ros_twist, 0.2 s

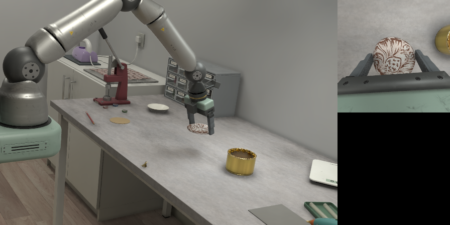R 688 -50 104, 31 4 -95, 11 -99 0, 94. Base. Camera -359 -1288 610, 56 78 -28, 83 -55 12

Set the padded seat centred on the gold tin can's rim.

twist: {linear: {x: 0.049, y: -0.224, z: 0.007}, angular: {x: 0.00, y: 0.01, z: -0.35}}
gripper: {position: 0.092}
cmd_vel: {linear: {x: 0.000, y: 0.000}, angular: {z: 0.00}}
